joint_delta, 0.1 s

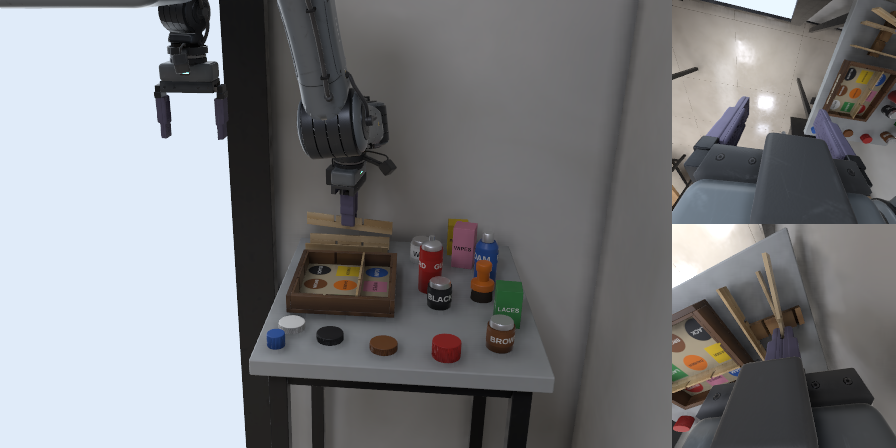R joints 9 9 4 75 -39 -77 -44, 479 -292 69, 8 0 -100, 98 -20 8, 4. L joints 111 -8 -130 114 -43 4 -154, 320 -21 288, 0 0 -100, 0 -100 0, 94. Torso joints 653. Base. Camera -831 -408 555, 93 10 -35, 11 -99 0

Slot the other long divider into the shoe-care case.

R457460545560526437569496 B500500500
